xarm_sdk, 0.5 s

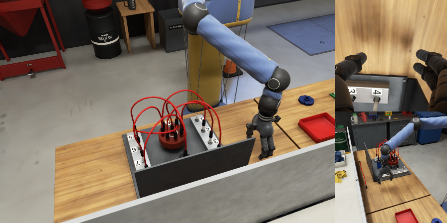R 978 -255 97, 0 0 -100, 100 1 0, 99, tips 0 -62 177, 15 60 178, -15 60 178. Base. Camera 1583 -837 1003, -72 19 -67, 30 95 -4
arm.set_servo_cartesian([977.6, -255.1, 96.6, -179.9, -0.3, 90.4])
arm.set_gripper_position(552)
arm.move_thumb(0.0, -61.6, 176.6)
arm.move_index(15.2, 59.8, 177.9)
arm.move_middle(-15.2, 59.8, 178.2)
base.move(0.0, 0.0, 0.0)

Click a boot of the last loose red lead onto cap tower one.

arm.set_servo_cartesian([979.4, -255.2, 94.8, -179.8, -0.3, 90.4])
arm.set_gripper_position(555)
arm.move_thumb(0.0, -61.8, 176.6)
arm.move_index(15.2, 60.2, 177.9)
arm.move_middle(-15.2, 60.1, 178.2)
base.move(81.6, -1.0, -0.1)
